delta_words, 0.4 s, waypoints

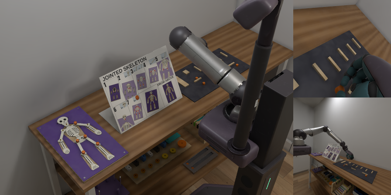R 316 1280 1720, 0 100 1, 51 -1 86, 3, tips 18 33 107, 18 58 108, 7 44 66, -10 42 59, -21 40 54. Base. Camera 1364, 0 66 75, 100 0 0

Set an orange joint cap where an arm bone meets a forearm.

R left 46 down 1 near 116 ccw 7 close 3t499501500i501496498m500500501r500500501l500500500 B500500500
